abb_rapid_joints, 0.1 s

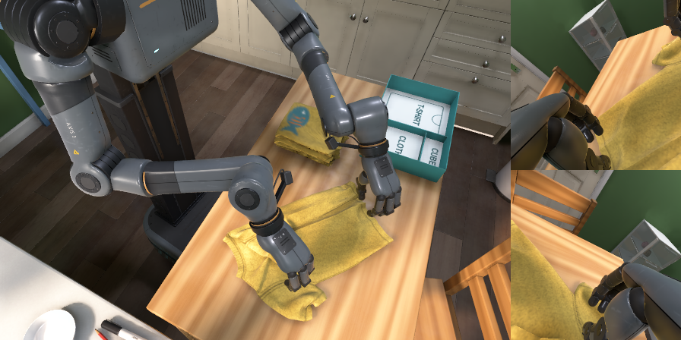R joints 3 16 -24 106 -8 -75 45, 545 -200 874, 0 1 -100, 97 -26 0, 22, tips 17 29 123, 25 67 124, 6 68 124, -15 69 121. L joints 33 26 -47 87 28 -55 23, 622 39 869, 1 -1 -100, -86 51 -1, 28, tips 17 -24 123, 26 -69 124, 6 -69 124, -15 -69 121. Torso joints 735. Base. Camera 626 -442 1541, -34 49 -80, 83 56 -1
T_ROB_R: MoveAbsJ [3.4,16.5,-23.8,106.2,-8.4,-74.6,44.6], vmax, fine, tool0;
T_ROB_R: g_MoveTo 22.2;
T_ROB_R: Set_thumb [17.1,28.8,122.6];
T_ROB_R: Set_index [25.3,66.9,124.1];
T_ROB_R: Set_middle [5.6,68.0,124.0];
T_ROB_R: Set_ring [-14.6,69.0,120.7];
T_ROB_L: MoveAbsJ [32.7,25.8,-46.9,87.1,27.7,-55.4,22.5], vmax, fine, tool0;
T_ROB_L: g_MoveTo 28.1;
T_ROB_L: Set_thumb [16.9,-24.4,123.3];
T_ROB_L: Set_index [25.5,-68.9,124.5];
T_ROB_L: Set_middle [5.6,-69.1,124.5];
T_ROB_L: Set_ring [-14.5,-68.7,121.4];
Set_torso [735.2];
Set_base [0.0,0.0,0.0];

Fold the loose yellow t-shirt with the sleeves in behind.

T_ROB_R: MoveAbsJ [6.7,14.7,-22.0,99.7,-11.5,-74.5,49.4], vmax, fine, tool0;
T_ROB_R: g_MoveTo 27.3;
T_ROB_R: Set_thumb [17.1,24.6,123.1];
T_ROB_R: Set_index [25.6,68.5,124.5];
T_ROB_R: Set_middle [5.6,68.8,124.4];
T_ROB_R: Set_ring [-14.9,68.9,120.8];
T_ROB_L: MoveAbsJ [37.2,21.3,-47.9,77.9,28.6,-52.4,21.3], vmax, fine, tool0;
T_ROB_L: g_MoveTo 28.6;
T_ROB_L: Set_thumb [16.9,-24.5,123.3];
T_ROB_L: Set_index [25.1,-69.4,124.3];
T_ROB_L: Set_middle [5.6,-69.1,124.7];
T_ROB_L: Set_ring [-14.1,-68.9,121.4];
Set_base [0.2,0.0,0.0];
